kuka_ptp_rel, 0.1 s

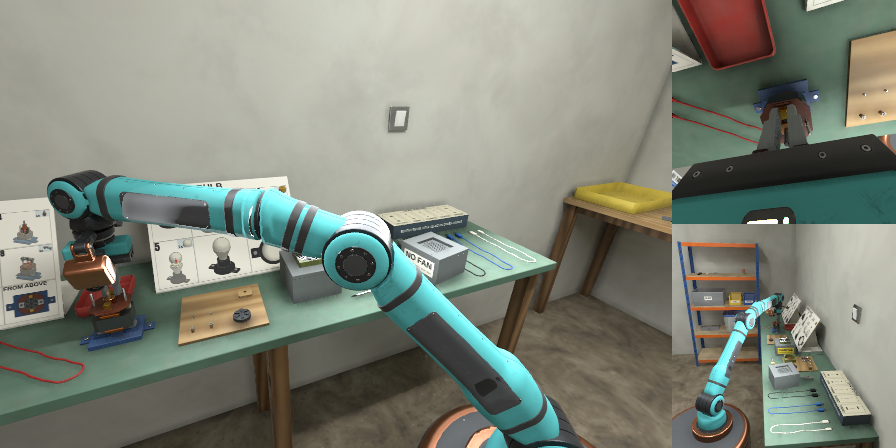R joints -38 40 47 0 92 -121, 828 594 105, 1 1 -100, -35 -93 -1, 11. Camera 64 644 521, 66 -65 -39, -69 -72 2

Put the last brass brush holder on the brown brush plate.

PTP_REL {A1 -0.14, A2 -0.01, A3 -0.02, A4 0.00, A5 0.01, A6 0.14}
GRIP(0.0)
